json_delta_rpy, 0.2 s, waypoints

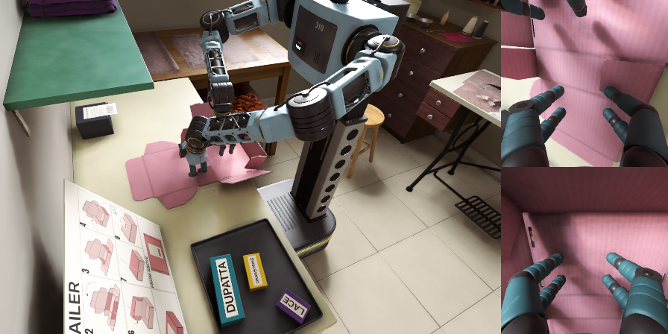R 403 -27 827, -1 -1 -100, -1 100 -1, 58, tips 19 -36 131, 19 38 131, -19 35 131, -19 -37 131. L 537 37 843, 4 -44 -90, -8 90 -44, 54, tips 19 34 131, 19 -36 131, -19 -36 131, -19 36 131. Base. Camera 690 719 1517, -35 -62 -71, -90 42 7

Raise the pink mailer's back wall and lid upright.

{"right": {"position": {"x": 38.7, "y": 4.8, "z": -4.2}, "rotation": {"roll": 0.2, "pitch": -0.4, "yaw": -0.5}, "grip": 0.50, "thumb": {"thumb_x": -0.1, "thumb_y": -0.1, "thumb_z": -0.1}, "index": {"index_x": 0.0, "index_y": -1.9, "index_z": 0.0}, "middle": {"middle_x": 0.0, "middle_y": 0.9, "middle_z": 0.0}, "ring": {"ring_x": 0.0, "ring_y": 1.0, "ring_z": 0.0}}, "left": {"position": {"x": 0.5, "y": 0.4, "z": -0.9}, "rotation": {"roll": -0.1, "pitch": 0.0, "yaw": 0.0}, "grip": 0.50, "thumb": {"thumb_x": 0.0, "thumb_y": 1.3, "thumb_z": 0.7}, "index": {"index_x": 0.0, "index_y": -0.7, "index_z": -0.3}, "middle": {"middle_x": 0.0, "middle_y": 0.5, "middle_z": -0.1}, "ring": {"ring_x": 0.0, "ring_y": -0.2, "ring_z": 0.0}}, "base": {"forward": 0.0, "left": 0.1, "turn_left": 0.0}}
